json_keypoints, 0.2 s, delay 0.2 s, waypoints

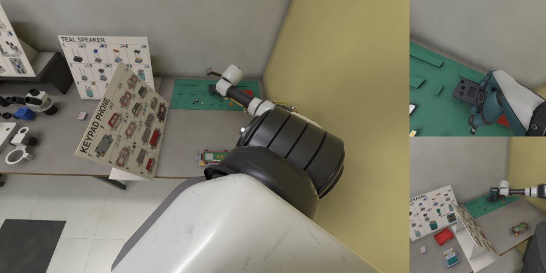R 411 -629 25, 18 11 -98, 52 -85 0, 31, tips 16 15 108, 16 79 108, 7 44 68, -10 41 61, -21 40 55. Base. Head -50 60. Camera 34 -57 684, 32 -38 -87, -76 -64 0
{"arm": {"points": [390.3, -642.2, 142.1, 398.0, -607.5, 24.7, 424.9, -651.2, 24.7], "thumb": [16.1, 15.1, 108.0], "index": [15.7, 78.7, 108.4], "middle": [6.5, 44.0, 68.3], "ring": [-9.6, 41.0, 61.2], "little": [-21.2, 40.2, 55.1]}, "base": [0.0, 0.0, 0.000], "head": [-0.871, 1.046]}

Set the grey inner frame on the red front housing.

{"arm": {"points": [404.4, -591.9, 141.4, 410.4, -557.9, 24.0, 438.7, -596.8, 24.0], "thumb": [15.9, 17.0, 108.0], "index": [15.8, 76.4, 107.8], "middle": [6.5, 44.0, 68.8], "ring": [-9.7, 41.2, 61.1], "little": [-20.9, 40.2, 54.9]}, "base": [0.2, 0.2, 0.000], "head": [-0.871, 1.045]}
